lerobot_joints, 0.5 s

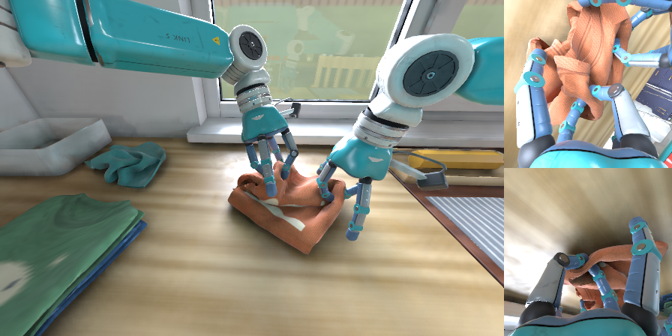R joints 54 46 -65 110 66 -78 -20, 409 -152 30, 5 16 -99, -3 99 16, 0, tips 0 -8 122, 76 0 122, 0 6 119, -76 0 122. L joints 76 12 -74 57 -72 78 -49, 435 -49 61, -40 -32 -86, -11 -91 39, 1, tips 0 9 121, 76 0 122, 0 -5 119, -83 0 119. Torso joints 399. Base. Head 0 35. Camera 165 0 267, 82 0 -58, 0 -100 0
{"right_j1.pos": 54.0, "right_j2.pos": 46.4, "right_j3.pos": -64.5, "right_j4.pos": 110.3, "right_j5.pos": 65.9, "right_j6.pos": -78.3, "right_j7.pos": -20.3, "right_grip.pos": 0, "right_thumb_x.pos": 0.0, "right_thumb_y.pos": -7.8, "right_thumb_z.pos": 121.6, "right_index_x.pos": 75.7, "right_index_y.pos": 0.0, "right_index_z.pos": 121.6, "right_middle_x.pos": 0.0, "right_middle_y.pos": 6.0, "right_middle_z.pos": 118.7, "right_ring_x.pos": -75.7, "right_ring_y.pos": 0.0, "right_ring_z.pos": 121.6, "left_j1.pos": 76.4, "left_j2.pos": 12.5, "left_j3.pos": -74.2, "left_j4.pos": 56.7, "left_j5.pos": -72.4, "left_j6.pos": 77.9, "left_j7.pos": -48.6, "left_grip.pos": 1, "left_thumb_x.pos": 0.0, "left_thumb_y.pos": 9.2, "left_thumb_z.pos": 121.0, "left_index_x.pos": 75.6, "left_index_y.pos": 0.0, "left_index_z.pos": 121.7, "left_middle_x.pos": 0.0, "left_middle_y.pos": -5.1, "left_middle_z.pos": 119.4, "left_ring_x.pos": -82.6, "left_ring_y.pos": 0.0, "left_ring_z.pos": 119.1, "t1.pos": 399.0, "forward.pos": 0.0, "left.pos": 0.0, "turn_left.pos": 0.0, "pan.pos": 0.1, "tilt.pos": 35.1}

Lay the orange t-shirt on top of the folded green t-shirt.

{"right_j1.pos": 54.0, "right_j2.pos": 46.4, "right_j3.pos": -64.5, "right_j4.pos": 110.4, "right_j5.pos": 65.9, "right_j6.pos": -78.3, "right_j7.pos": -20.2, "right_grip.pos": 0, "right_thumb_x.pos": 0.0, "right_thumb_y.pos": 10.2, "right_thumb_z.pos": 109.1, "right_index_x.pos": 75.8, "right_index_y.pos": 0.0, "right_index_z.pos": 121.5, "right_middle_x.pos": 0.0, "right_middle_y.pos": -14.6, "right_middle_z.pos": 103.6, "right_ring_x.pos": -75.9, "right_ring_y.pos": 0.0, "right_ring_z.pos": 122.0, "left_j1.pos": 75.9, "left_j2.pos": 12.0, "left_j3.pos": -74.4, "left_j4.pos": 56.0, "left_j5.pos": -72.6, "left_j6.pos": 77.6, "left_j7.pos": -49.1, "left_grip.pos": 0, "left_thumb_x.pos": 0.0, "left_thumb_y.pos": -7.8, "left_thumb_z.pos": 109.6, "left_index_x.pos": 76.4, "left_index_y.pos": 0.0, "left_index_z.pos": 121.7, "left_middle_x.pos": 0.0, "left_middle_y.pos": 16.6, "left_middle_z.pos": 102.2, "left_ring_x.pos": -84.7, "left_ring_y.pos": 0.0, "left_ring_z.pos": 117.0, "t1.pos": 399.0, "forward.pos": 0.1, "left.pos": 0.0, "turn_left.pos": 0.0, "pan.pos": 0.1, "tilt.pos": 35.2}
